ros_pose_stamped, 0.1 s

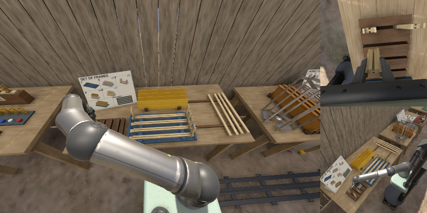R 393 552 152, 0 0 -100, 100 0 0, 28. Base. Camera 9 145 761, 64 -4 -77, -6 -100 0
pose: {position: {x: 0.3928, y: 0.5522, z: 0.1518}, orientation: {x: 0.706, y: 0.708, z: 0.002, w: 0.001}}
gripper: {position: 0.0284}
base: {forward: 0.0000, left: 0.0000, turn_left: 0.000}

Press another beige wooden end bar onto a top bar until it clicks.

pose: {position: {x: 0.4076, y: 0.5107, z: 0.1766}, orientation: {x: 0.706, y: 0.708, z: 0.000, w: 0.001}}
gripper: {position: 0.0014}
base: {forward: 0.0000, left: -0.0001, turn_left: 0.000}
